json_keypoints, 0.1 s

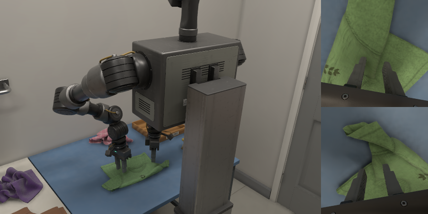R 335 -77 845, -3 5 -100, -84 55 6, 32. L 346 104 844, -5 -5 -100, 97 22 -6, 32. Base. Camera -767 727 1755, 72 -55 -41, -59 -81 4
{"right": {"points": [338.9, -82.9, 965.2, 356.4, -91.2, 844.0, 313.1, -62.9, 846.9]}, "left": {"points": [351.3, 109.6, 963.7, 371.0, 109.8, 842.5, 320.4, 98.5, 845.4]}, "base": [0.0, 0.0, 0.000]}

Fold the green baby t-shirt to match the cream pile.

{"right": {"points": [335.2, -75.6, 950.0, 348.9, -85.4, 828.3, 307.5, -54.5, 832.2]}, "left": {"points": [354.2, 102.1, 950.5, 371.4, 102.5, 828.9, 320.7, 91.6, 832.8]}, "base": [0.1, 0.0, 0.000]}
